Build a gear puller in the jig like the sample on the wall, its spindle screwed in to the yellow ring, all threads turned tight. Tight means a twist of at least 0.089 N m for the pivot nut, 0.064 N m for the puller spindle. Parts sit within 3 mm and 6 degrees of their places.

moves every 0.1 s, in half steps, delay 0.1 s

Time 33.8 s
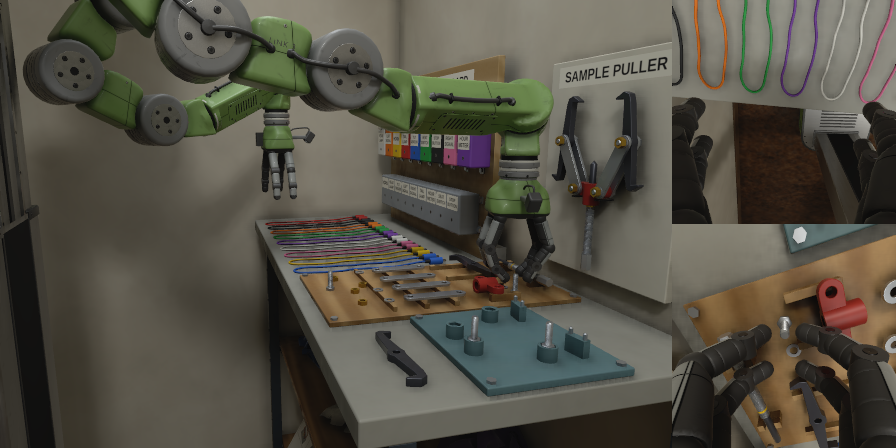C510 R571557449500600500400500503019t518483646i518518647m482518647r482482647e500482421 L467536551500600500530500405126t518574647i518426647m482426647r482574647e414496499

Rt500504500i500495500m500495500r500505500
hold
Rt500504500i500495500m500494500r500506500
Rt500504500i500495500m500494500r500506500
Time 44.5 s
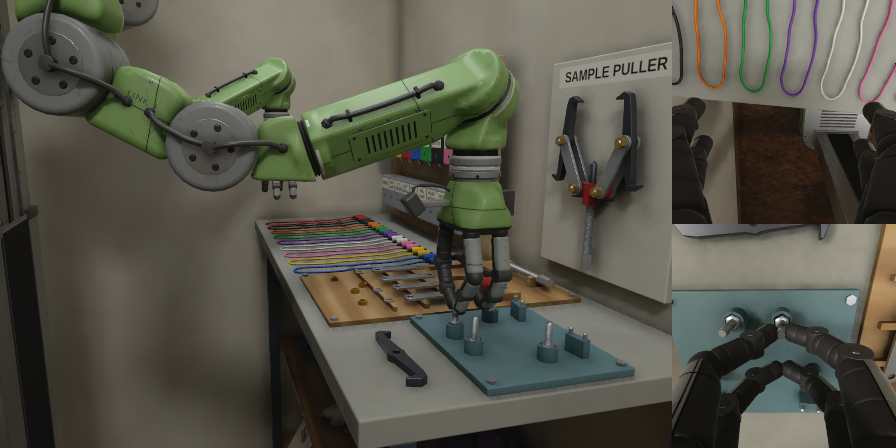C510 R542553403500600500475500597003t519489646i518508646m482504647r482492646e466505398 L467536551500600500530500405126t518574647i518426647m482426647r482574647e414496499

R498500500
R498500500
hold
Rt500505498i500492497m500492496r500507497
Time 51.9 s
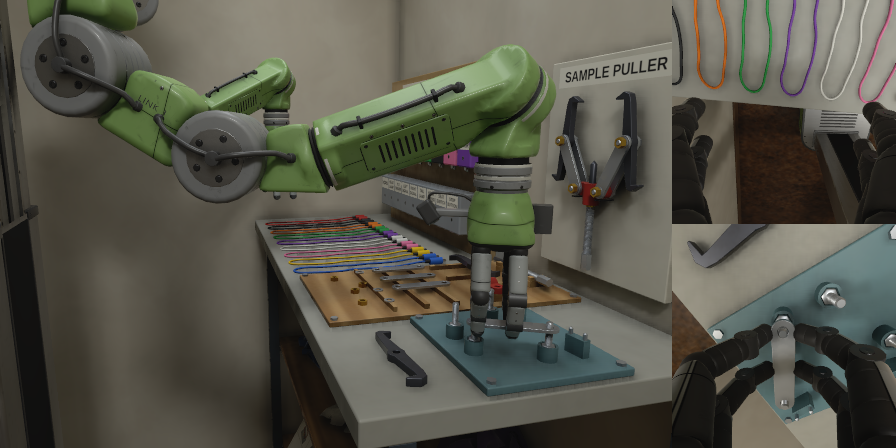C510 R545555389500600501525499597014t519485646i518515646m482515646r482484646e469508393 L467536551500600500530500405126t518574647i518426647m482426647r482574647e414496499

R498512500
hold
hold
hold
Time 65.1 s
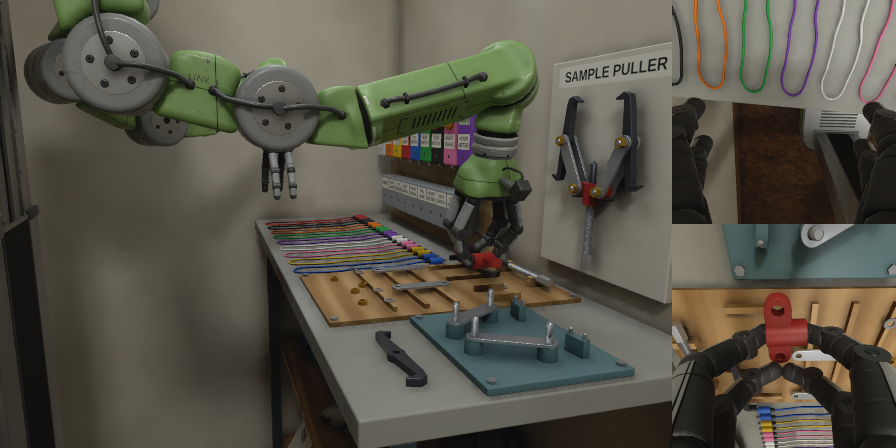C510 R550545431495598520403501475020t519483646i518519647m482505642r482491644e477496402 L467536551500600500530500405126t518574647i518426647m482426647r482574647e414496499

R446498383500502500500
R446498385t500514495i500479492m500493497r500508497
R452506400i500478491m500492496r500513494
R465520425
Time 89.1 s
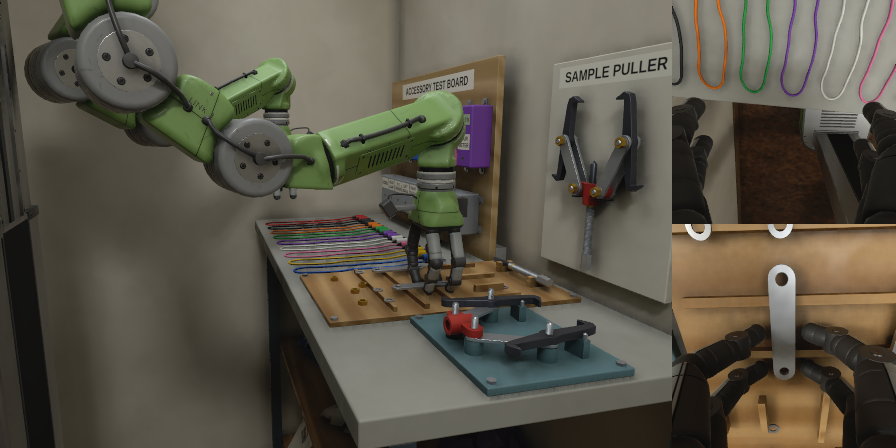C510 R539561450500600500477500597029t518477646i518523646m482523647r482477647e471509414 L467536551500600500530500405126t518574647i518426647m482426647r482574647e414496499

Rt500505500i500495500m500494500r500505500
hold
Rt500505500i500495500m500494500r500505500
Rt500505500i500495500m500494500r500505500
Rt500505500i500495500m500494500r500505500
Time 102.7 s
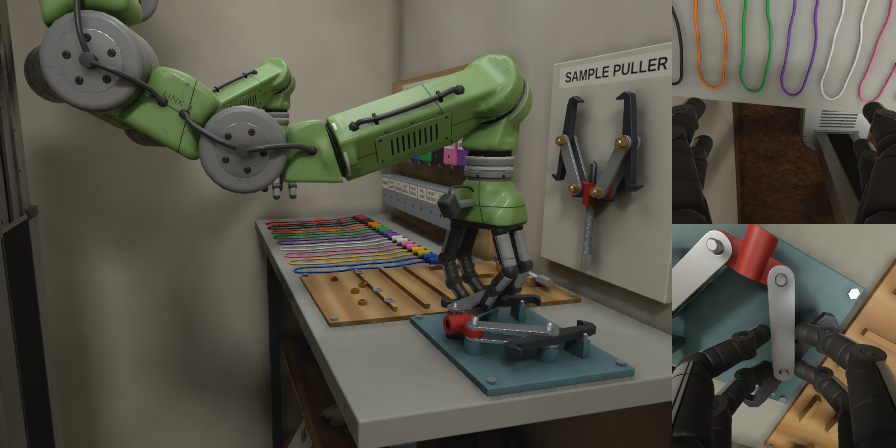C510 R548553411500600500434499575018t518482646i518517647m482516646r482482647e473506401 L467536551500600500530500405126t518574647i518426647m482426647r482574647e414496499

R503478508500494500500t500496500i500504500m500505501r500496500
R510460523500484500500t500491500i500510500m500513501r500490500
R528462556500462500500i500509500m500510500
R543474588500440500500i500507500
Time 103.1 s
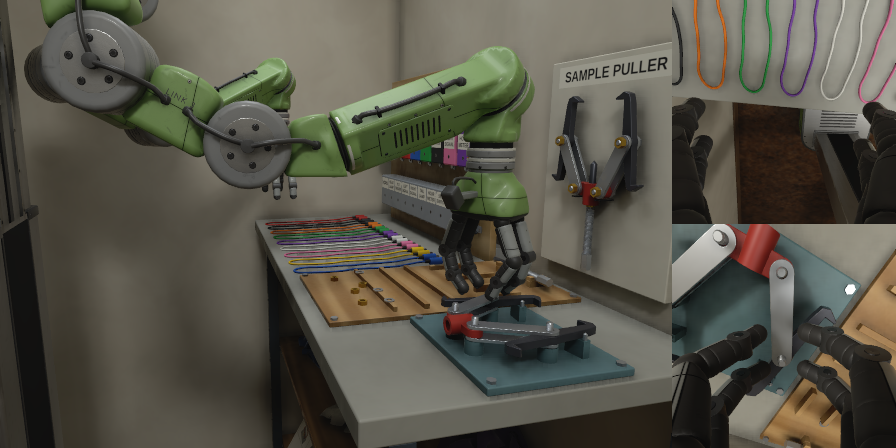C510 R550549415500600500428499569032t518475647i518523647m482524647r482476647e477502403 L467536551500600500530500405126t518574647i518426647m482426647r482574647e414496499

R551484606500430500500
R553486609500428498500
R553486609502428498500
R550488604502428498500
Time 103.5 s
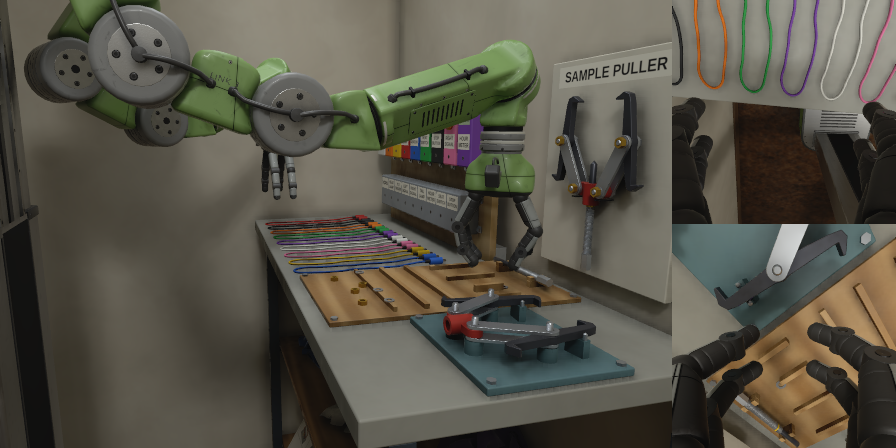C510 R561546436499600499404499527039t518472646i518528647m482528646r482472647e490492414 L467536551500600500530500405126t518574647i518426647m482426647r482574647e414496499

R541494586502440498500
R528500564502456498500
R515502533502476498500
R505500510
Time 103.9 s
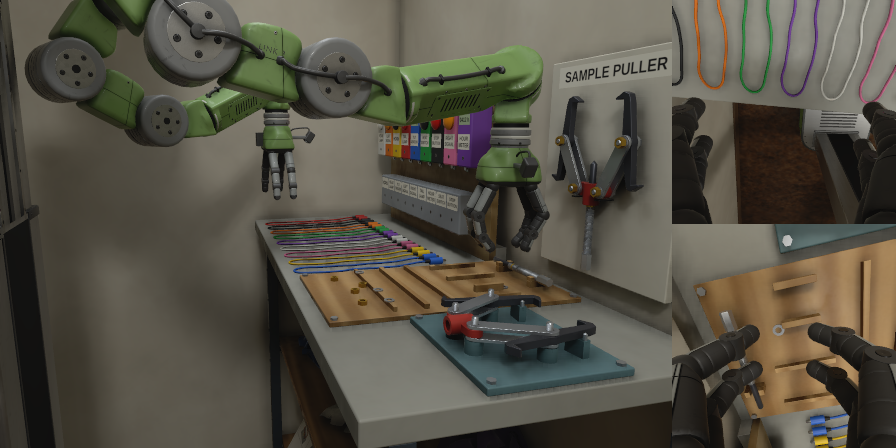C510 R569545452499600499401499489039t518472646i518528647m482528646r482472647e498483423 L467536551500600500530500405126t518574647i518426647m482426647r482574647e414496499

hold
hold
R498498498
Rt500510502i500497502m500496502r500503502
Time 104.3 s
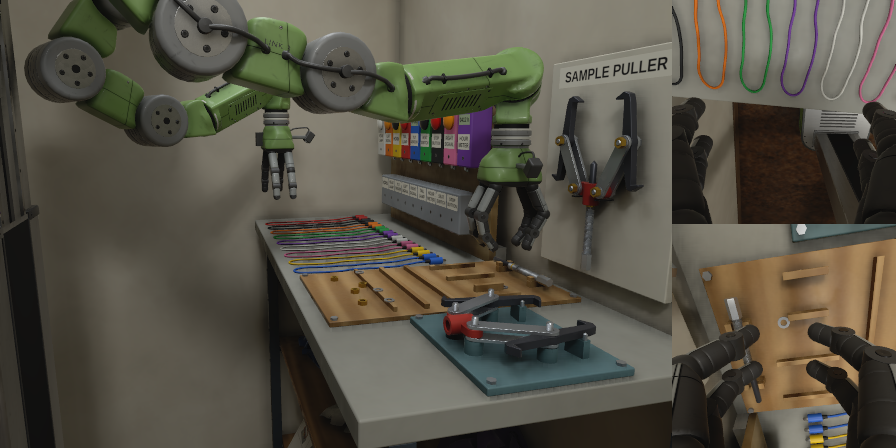C510 R569545453500600500401500488039t518472646i518528647m482528646r482472647e498483422 L467536551500600500530500405126t518574647i518426647m482426647r482574647e414496499

Rt500530502i500494506m500492506r500508505
Rt500549494i500490508m500488508r500510508
Rt500554483i500482505m500486506r500518505
Rt500538483i500487502m500487503r500512503
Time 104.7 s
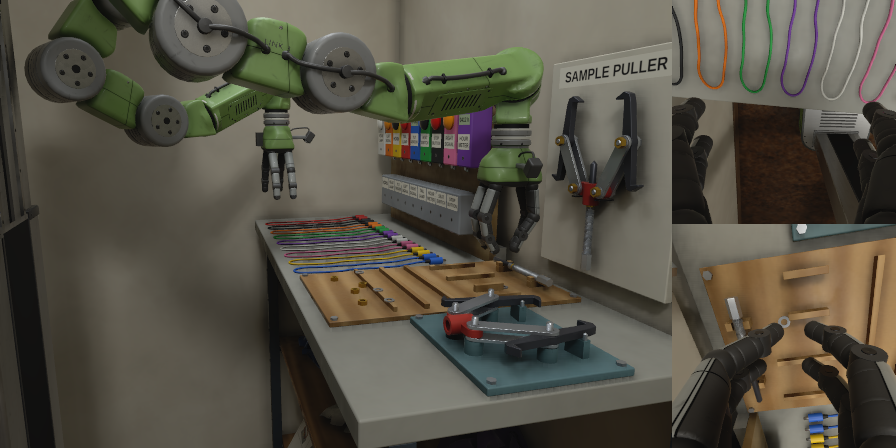C510 R569545453500600500401500488000t518512646i518523654m482521654r482478654e498483423 L467536551500600500530500405126t518574647i518426647m482426647r482574647e414496499

Rt500522487i500488500
Rt500512491i500483499m500496500r500505500
Rt498505495i500481497m500495496r500506497
Rt492497498i500470483m500494485r500507485
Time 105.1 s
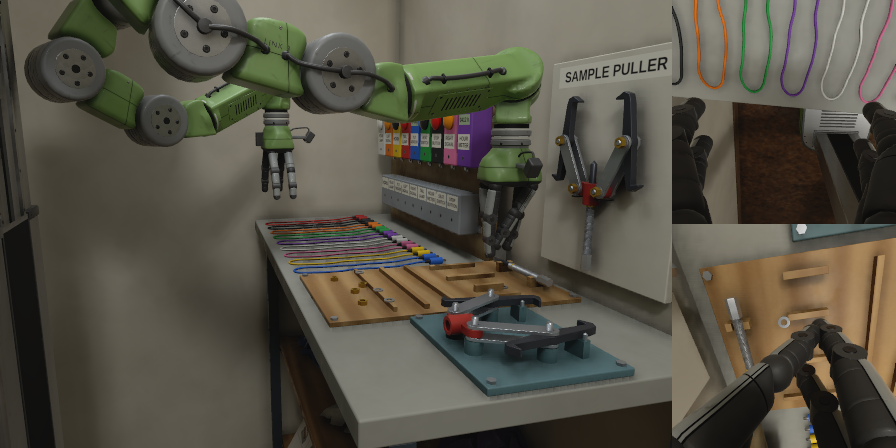C510 R569545453500600500401500488000t518521645i518531658m482511656r482489656e498483423 L467536551500600500530500405126t518574647i518426647m482426647r482574647e414496499

Rt487486501i500478465m500497467r500503467
Rt486484500i500484456m500501459r500499459
Rt492485501i500493463m500504468r500496470
Rt495490500i500504482m500505483r500496486
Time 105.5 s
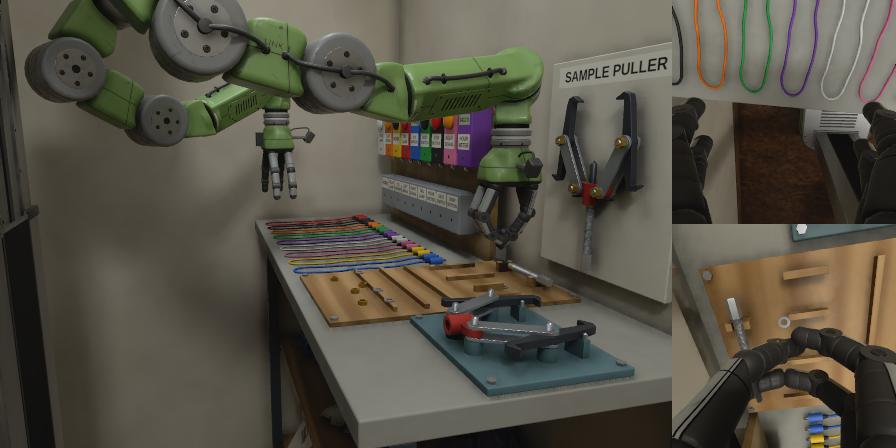C510 R569545453500600500401500488000t503505645i518508620m482507619r482493620e498483423 L467536551500600500530500405126t518574647i518426647m482426647r482574647e414496499

Rt497495500m500503495
Rt499499500i500501497m500502498r500497496
R498502498
R498522498r500499497
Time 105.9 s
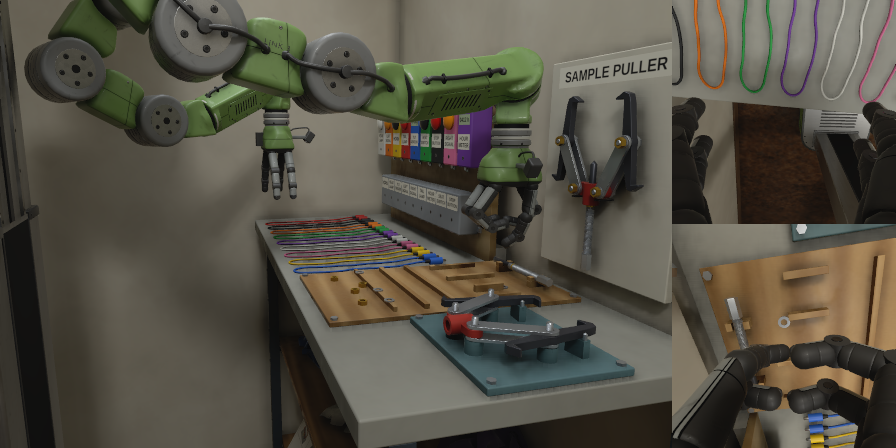C510 R569545453500600500401500488000t500499646i518512609m482511609r482489610e498483423 L467536551500600500530500405126t518574647i518426647m482426647r482574647e414496499

R498544498
R498562498t500501500
R500562498t500501501i500499500
R498550498502500498500
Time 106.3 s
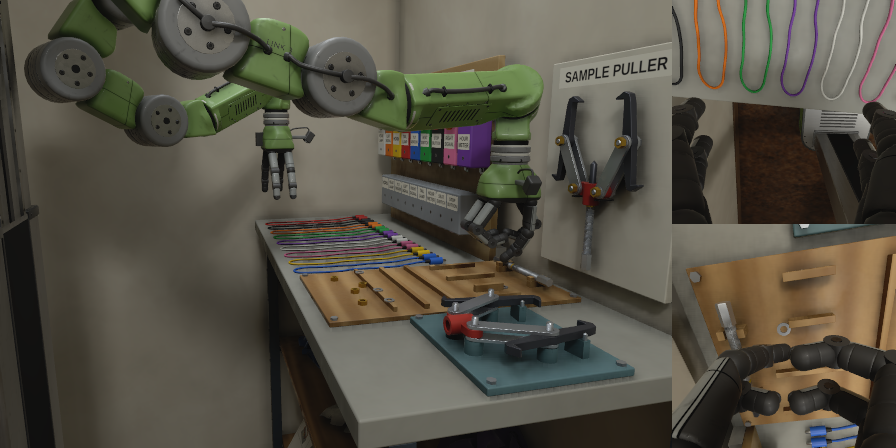C510 R569555453499600500401499488000t500500646i518512609m482511608r482489608e499485423 L467536551500600500530500405126t518574647i518426647m482426647r482574647e414496499

R498532498
R496520498
R494512501
R488508505
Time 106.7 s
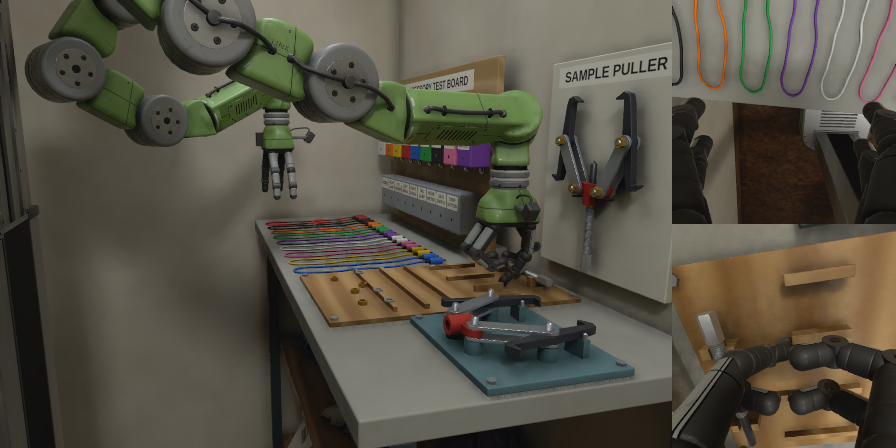C510 R569561453501600500401501488000t500501646i518511609m482511608r482489608e499486423 L467536551500600500530500405126t518574647i518426647m482426647r482574647e414496499

R481506510t500498501
R483500508
R488492503
R494474501
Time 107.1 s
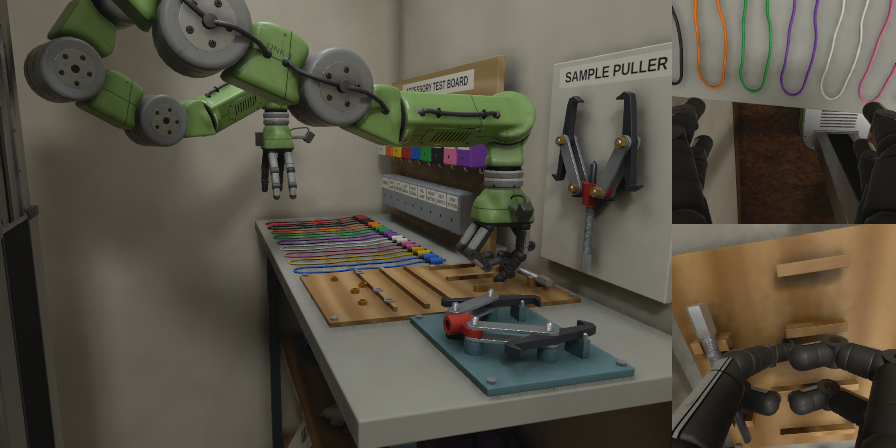C510 R567561455501600500401501488000t500500647i518511609m482511608r482489608e497488423 L467536551500600500530500405126t518574647i518426647m482426647r482574647e414496499

R496456498
R496444498
R496444498
R498462498
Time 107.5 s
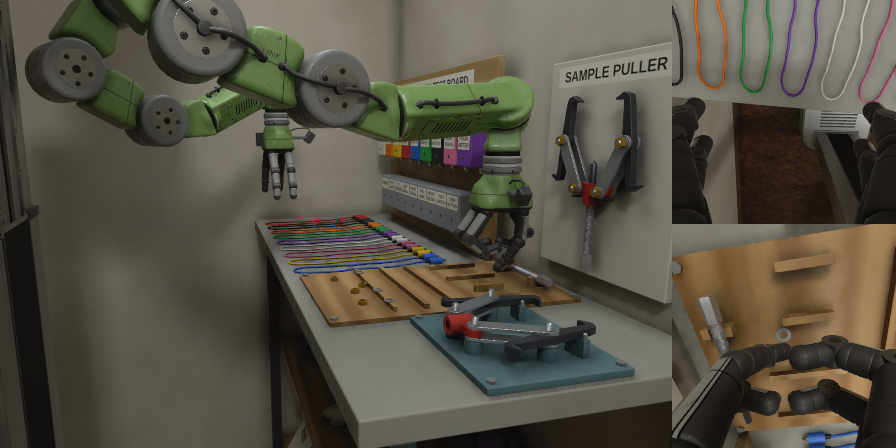C510 R567552455501600501401501488000t500500647i518511609m482511608r482489608e496487423 L467536551500600500530500405126t518574647i518426647m482426647r482574647e414496499

hold
R498498498
hold
Rm500500501r500500501
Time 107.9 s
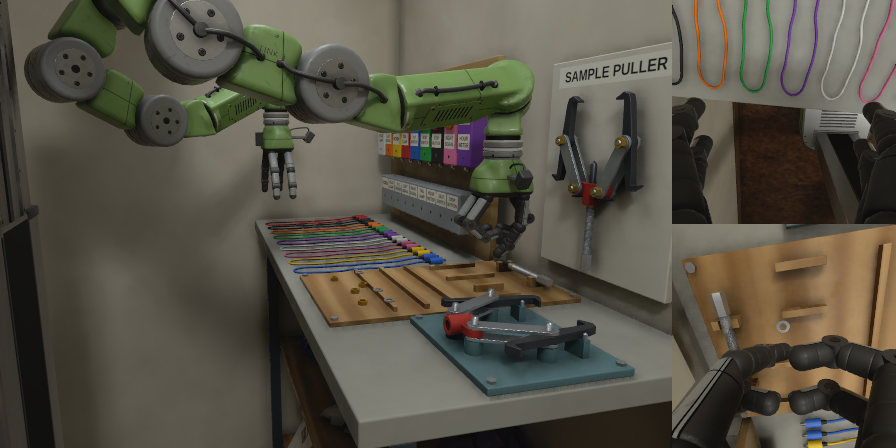C510 R567549455500600500401500488000t500500647i518511609m482511608r482489608e496487423 L467536551500600500530500405126t518574647i518426647m482426647r482574647e414496499

Rt502490504i500503511m500503511r500497511
Rt506467507i500520531m500520531r500480531
Rt511446504i500546537m500546537r500454537
Rt514447498i500555524m500555524r500445524
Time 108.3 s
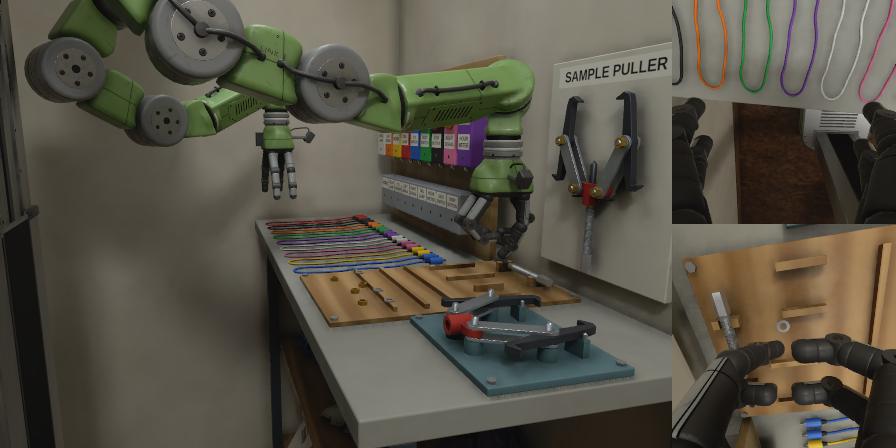C510 R567549455500600500401500488030t505477653i518523632m482523632r482477632e496487423 L467536551500600500530500405126t518574647i518426647m482426647r482574647e414496499

Rt509461493i500538507m500538507r500462507
Rt506479493i500520498m500520498r500480498
Rt504491496
hold
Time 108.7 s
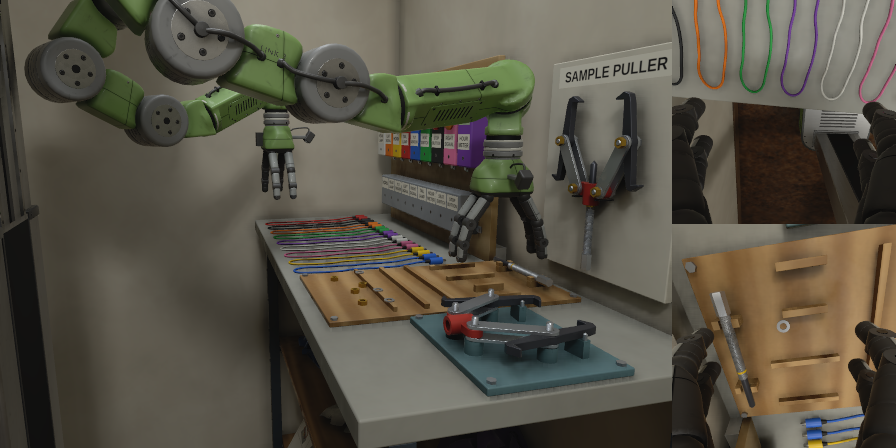C510 R567549455500600500401500488126t517428647i518571647m482571647r482428647e496487423 L467536551500600500530500405126t518574647i518426647m482426647r482574647e414496499

Rt501504500i500497500m500497500r500503500
Rt500511500i500491500m500491500r500509500
Rt500513500i500488500m500488500r500512500
R498502500502498500500t500510500i500489500m500489500r500511500
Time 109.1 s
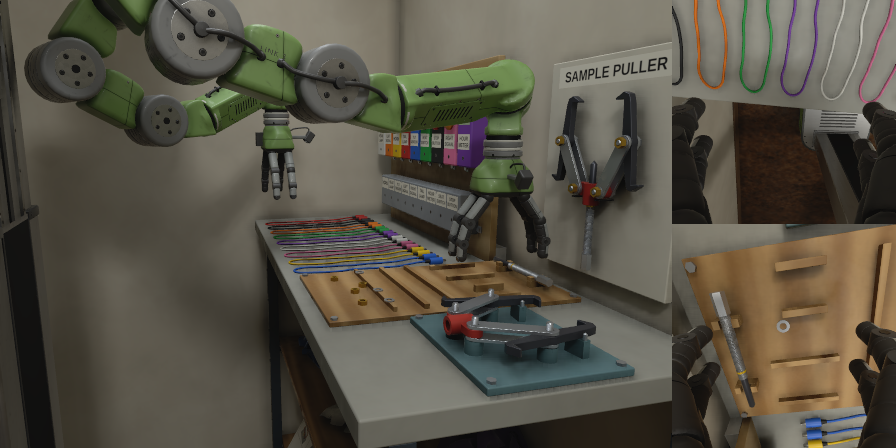C510 R567549455500600500401500488110t518437647i518564647m482564647r482436647e496487423 L467536551500600500530500405126t518574647i518426647m482426647r482574647e414496499

R498506502t500506500i500489500m500489500r500511500
R498508502504498502500t500504500i500489500m500489500r500511500
R496508502504498502500t500504500i500489500m500489500r500511500
R496512502504496502500t500506500i500489498m500489498r500511498
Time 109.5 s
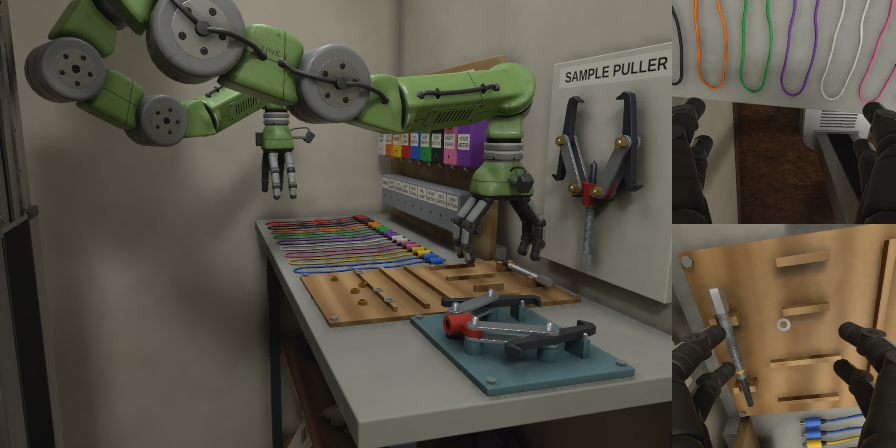C510 R567551456500600502401500486089t518445647i518550647m482550647r482449647e496487423 L467536551500600500530500405126t518574647i518426647m482426647r482574647e414496499

R496514502504496500500t500507499i500489493m500489493r500512493
R498514502504496500500t500508500i500488488m500488488r500512488
R496514504504496500500t500509497i500488486m500488486r500512486
R496514504504496502500t500509494i500489491m500489491r500511491
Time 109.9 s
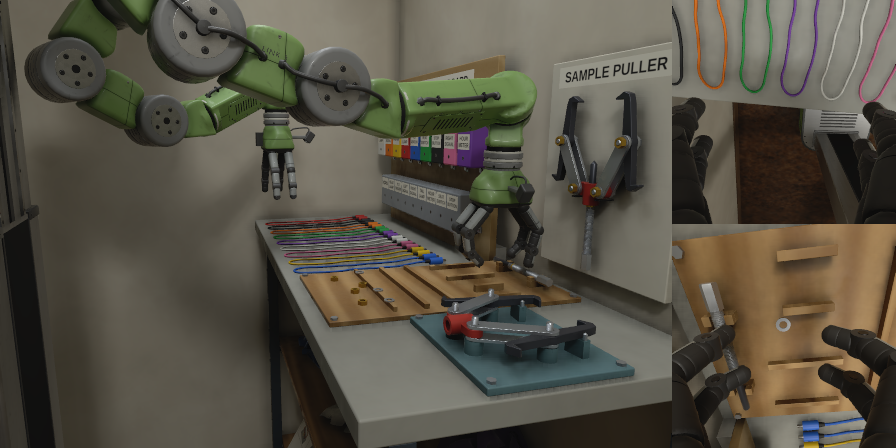C510 R566554457499600505401500483063t518455646i518534635m482534635r482466635e496488423 L467536551500600500530500405126t518574647i518426647m482426647r482574647e414496499

R498512504504496502500t500509491i500491496m500491496r500509496
R498510502506496499500t500510488i500497499m500498499r500502499
R496512502504496500500t500511490i500497499m500497499r500503499
R496510502504498500500t500509494
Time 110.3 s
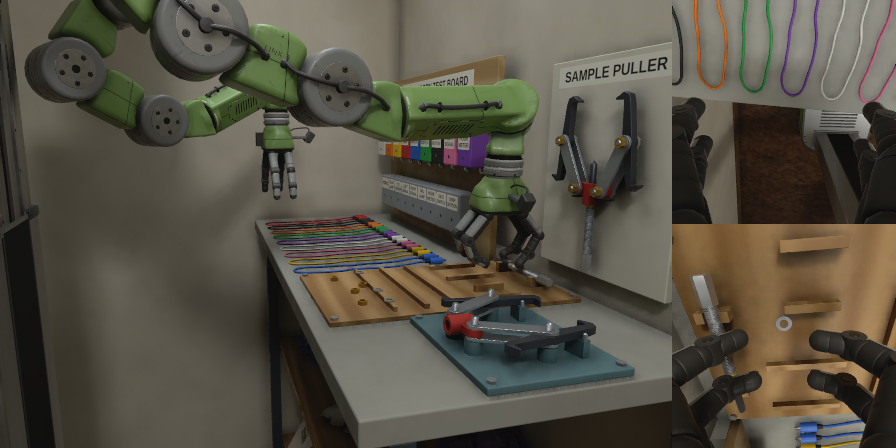C510 R566557458498600508402500480041t518469633i518527631m482527631r482473631e497488422 L467536551500600500530500405126t518574647i518426647m482426647r482574647e414496499

R498506502502498500500t500505499m500499499r500501499
R496506500502498500500t500495504i500495499m500495499r500504499
R496504500502498500500t500493502i500499500m500499500r500501500
Rt500502498r500500501
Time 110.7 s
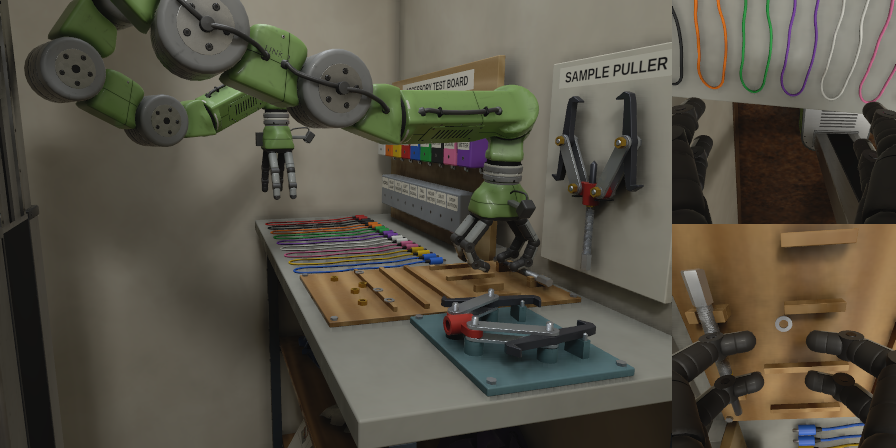C510 R566559459498600509402500479039t518468634i518523630m482523630r482476630e497488422 L467536551500600500530500405126t518574647i518426647m482426647r482574647e414496499

Rt500504497m500502501
Rt500503498
Rt500503499i500501500
R498500498t500505500i500498501m500497500r500503500
R498504498t500506500i500495500m500495500r500505500
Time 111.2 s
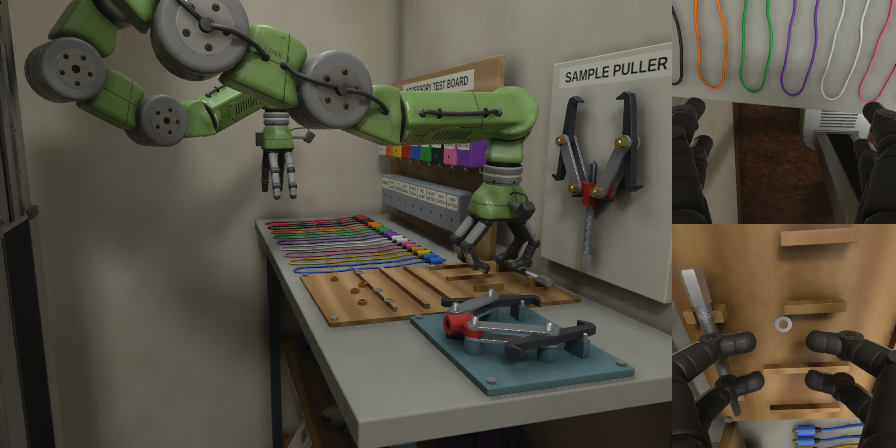C510 R566559459498600510402500479035t518474631i518524630m482525631r482475631e497488422 L467536551500600500530500405126t518574647i518426647m482426647r482574647e414496499

R498508498500498500500t500505500i500495500m500495500r500505500
R498510498t500504500
R498512498m500498500
R498516498t500499499i500497499m500497499r500503499
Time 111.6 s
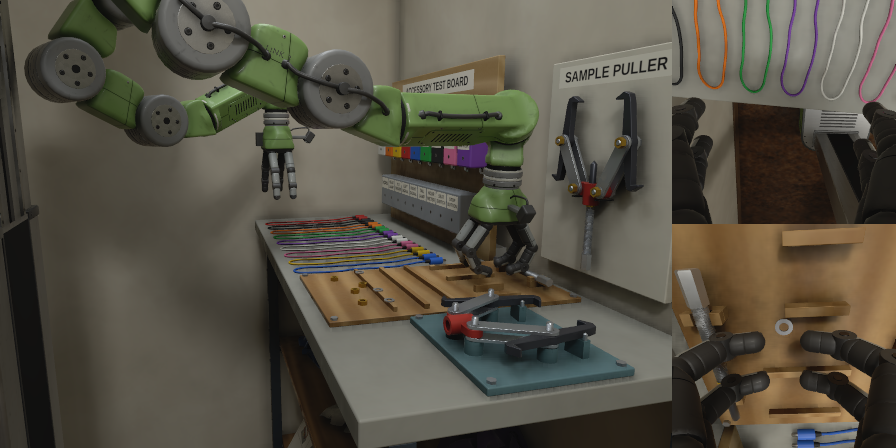C510 R566561459498600509402500478023t518480631i518520630m482520631r482480631e497488422 L467536551500600500530500405126t518574647i518426647m482426647r482574647e414496499

R498518498t500500499i500499500m500499500r500501500
R496518498t500501499i500498499m500497499r500502499
R498512498502500500500t500501500i500501500m500501500r500499500
R498508498
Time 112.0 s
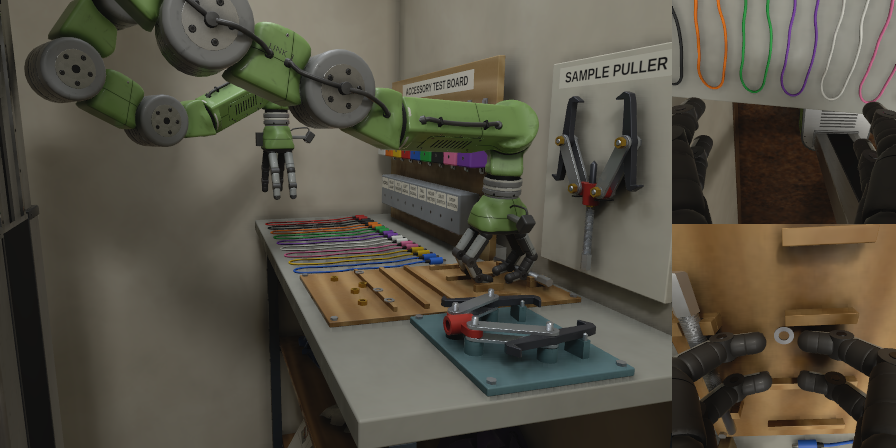C510 R566565459498600509402500478021t518480630i518518630m482517630r482482630e498488423 L467536551500600500530500405126t518574647i518426647m482426647r482574647e414496499

Ri500501501
Rt500500501i500501501
hold
Rt500503501i500499501m500498500r500502500
Rt500505501i500496501m500495500r500505500
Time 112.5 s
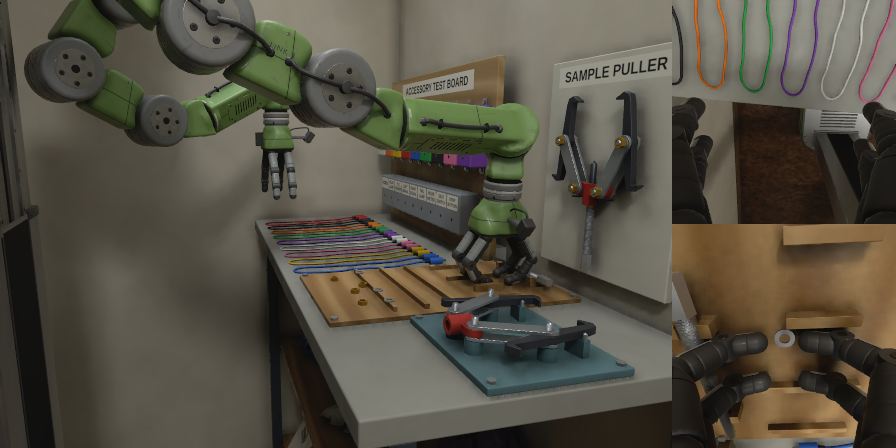C510 R566565459498599510402500478020t518482630i518518630m482519630r482481630e498488423 L467536551500600500530500405126t518574647i518426647m482426647r482574647e414496499

hold
Rt500503500i500496500m500495500r500505500
Rt500502500i500495500m500495500r500505500
Rt500502500m500495500r500505500
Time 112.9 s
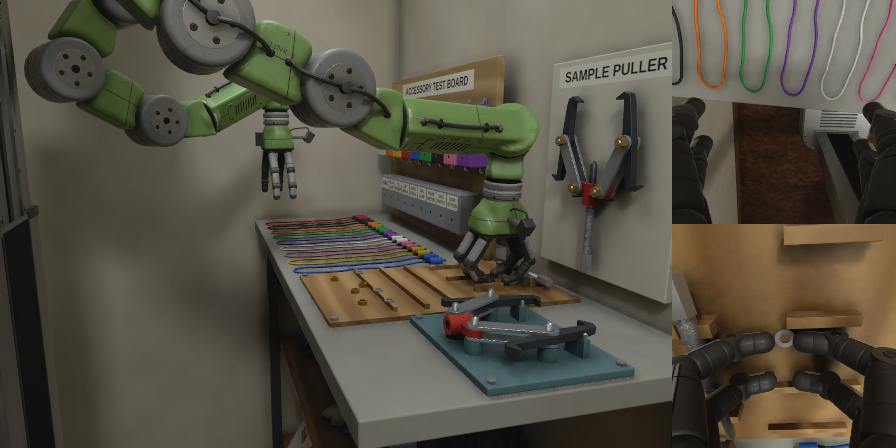C510 R566565459498599510402500478010t518487630i518513630m482513630r482488630e498488423 L467536551500600500530500405126t518574647i518426647m482426647r482574647e414496499

Rt500503501i500496501m500495500r500505500
Rt500498500i500501500m500495500r500505500
Rt500498500i500501500m500495500r500505500
Rt500501500i500498500m500499500r500501500
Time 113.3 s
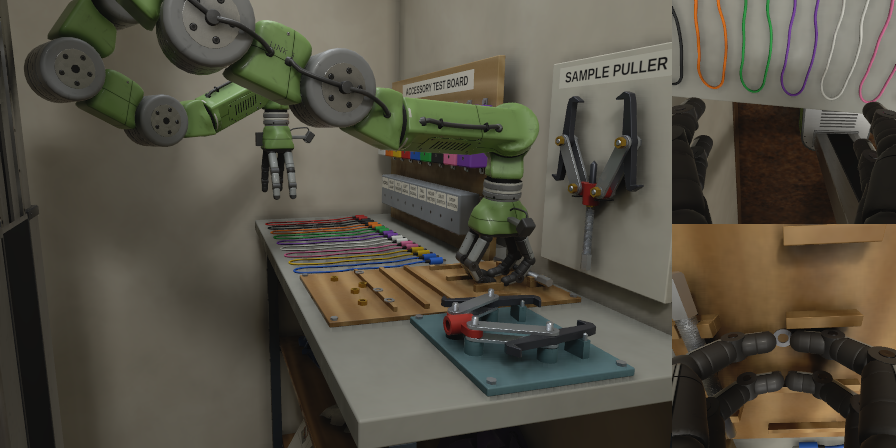C510 R566565459498599510402500478009t518487630i518512630m482507631r482493631e498488423 L467536551500600500530500405126t518574647i518426647m482426647r482574647e414496499

Rt500503500i500495499m500497498r500503498
Rt500505498i500493497m500495496r500505496
R496500498
R496492498t500505498i500492497m500495497
R496480498
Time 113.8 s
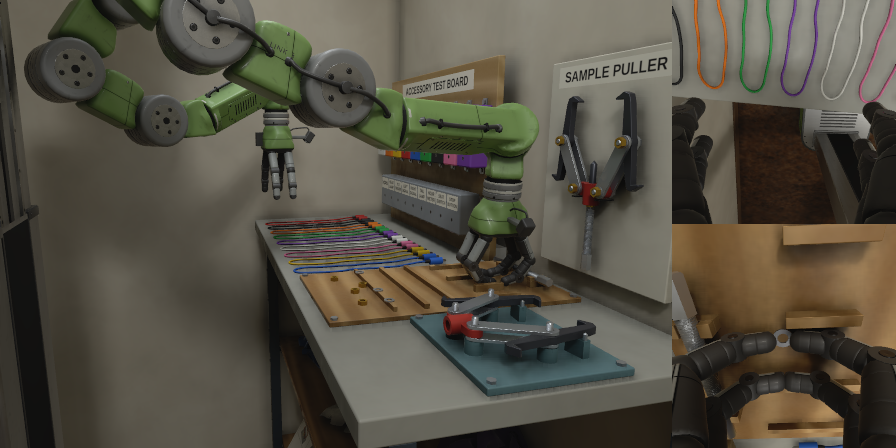C510 R566565459498599510402500478009t518487630i518512631m482506629r482494629e498488423 L467536551500600500530500405126t518574647i518426647m482426647r482574647e414496499

R498458496500502500500i500492496
R497440486500506500500
R495438452498528500500
R494448414496552502500
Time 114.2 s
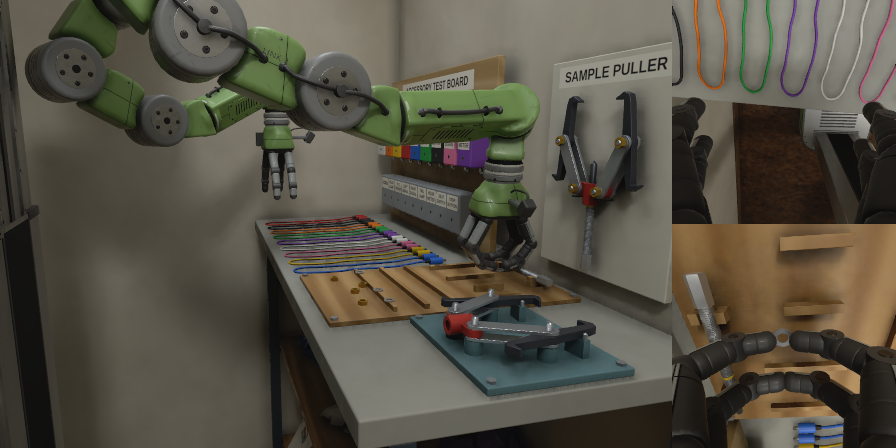C510 R566555455499600510401500486009t518487631i518512631m482506629r482494629e495490420 L467536551500600500530500405126t518574647i518426647m482426647r482574647e414496499

R493468384496570502500
R495484368496578502500
R492494362498582502500
R494494362498584500500
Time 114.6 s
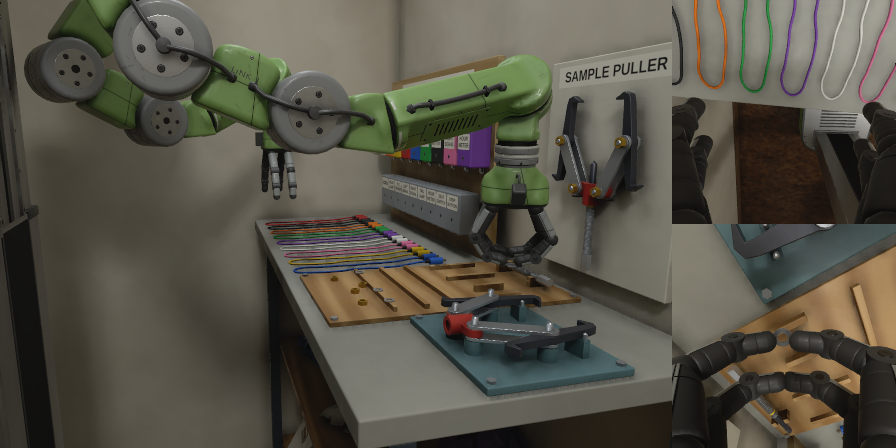C510 R565550430503600508407500537009t518487631i518512631m482506629r482494629e489497408 L467536551500600500530500405126t518574647i518426647m482426647r482574647e414496499

R492494362498584500500
R493492364498584500500
R493494364500584498500
R493496368500580498500
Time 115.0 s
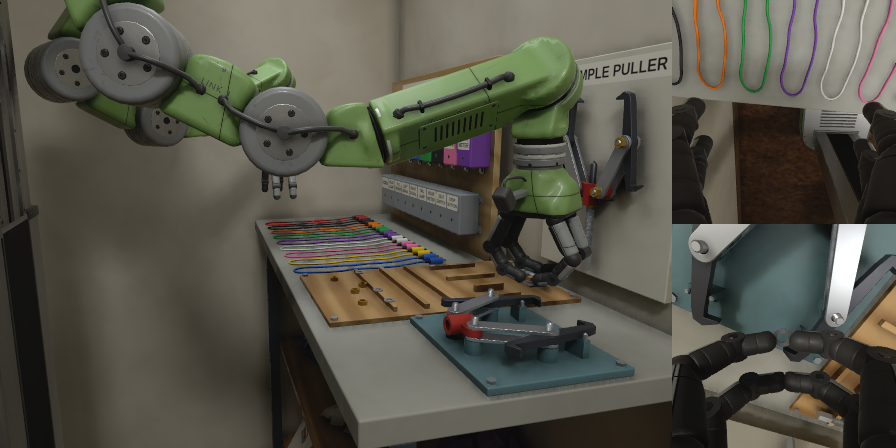C510 R564549402508600505445500583009t518487631i518512631m482506629r482494629e484502397 L467536551500600500530500405126t518574647i518426647m482426647r482574647e414496499

R494510394500564498500
R495522426500546498500
R496520462500524500500
hold
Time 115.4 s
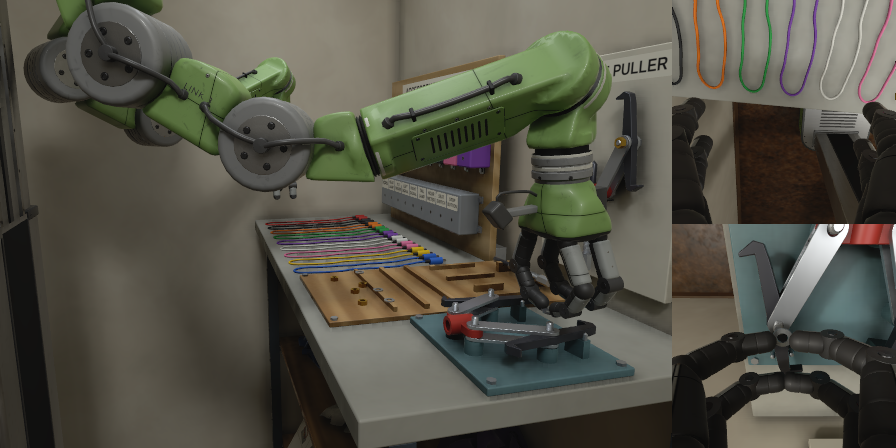C510 R564552386510599503477499597009t518487631i518512631m482506629r482494629e482505391 L467535550500600500530500405126t518574647i518426647m482426647r482574647e414496499

hold
hold
hold
hold
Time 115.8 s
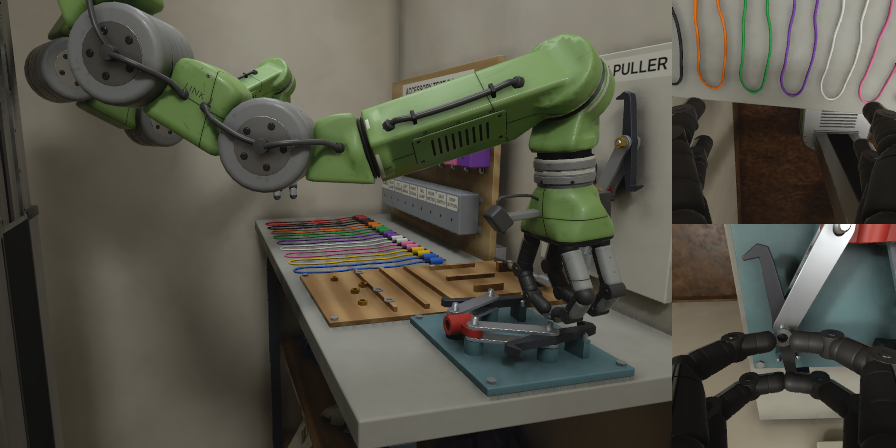C510 R564552386510600502477500597009t518487631i518512631m482506629r482494629e482505391 L467536551500600500530500405126t518574647i518426647m482426647r482574647e414496499

R498500500
hold
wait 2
R498502502
R496506502
